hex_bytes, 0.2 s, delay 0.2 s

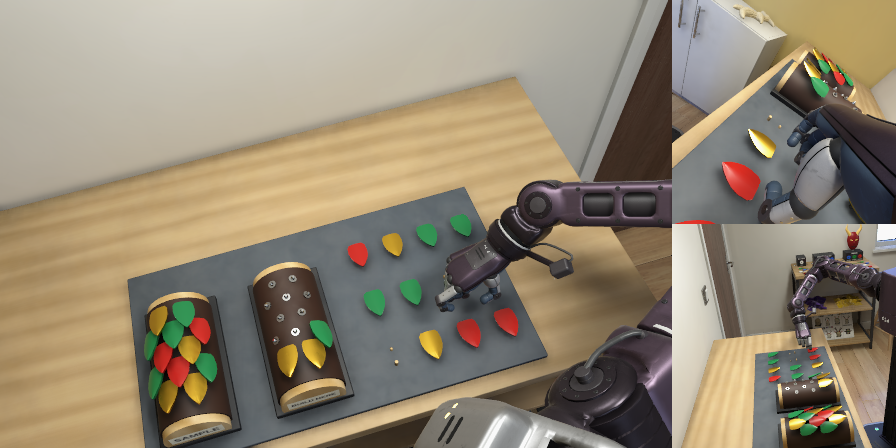R 126 888 433, -6 98 -18, -96 -11 -27, 26, tips 13 12 91, 13 66 92, 5 37 62, -8 34 55, -18 33 50. Base. Camera 961, -7 83 55, 100 8 0

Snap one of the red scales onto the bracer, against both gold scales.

8027348C480C7EF812ABF800800800800800800800800800800800800800800800800800800
